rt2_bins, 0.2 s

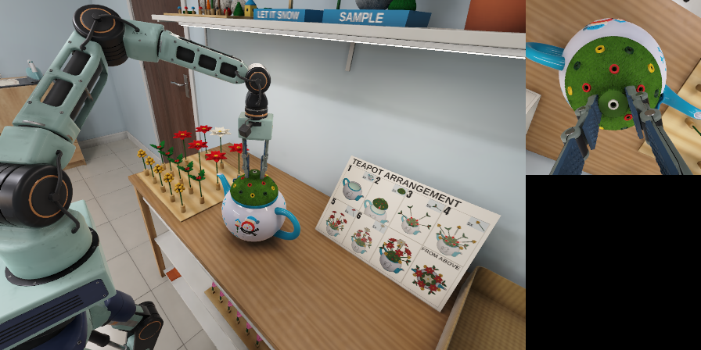R 545 24 253, -1 0 -100, -74 68 0, 35. Base. Camera 136 -513 666, 54 65 -53, 78 -62 4

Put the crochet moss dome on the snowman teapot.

0 128 128 128 128 128 128 159 128 128 128
